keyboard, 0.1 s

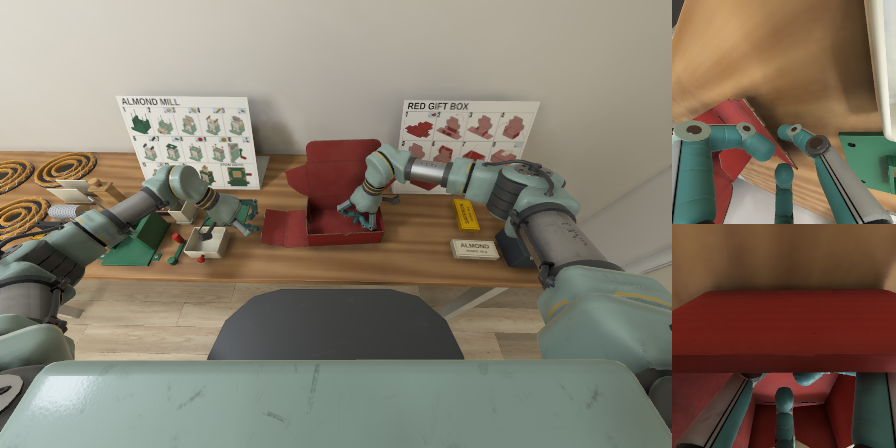R 66 601 435, -23 97 -1, -45 -12 -89, 10, tips 0 2 145, 16 10 109, -16 10 109. L -256 589 397, 51 86 3, -86 51 -5, 10, tips 0 0 147, 17 -9 108, -17 -9 109. Base. Head 0 55. Camera 617, 0 82 57, 100 0 0

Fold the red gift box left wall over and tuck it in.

R> z14 L> s1 x1
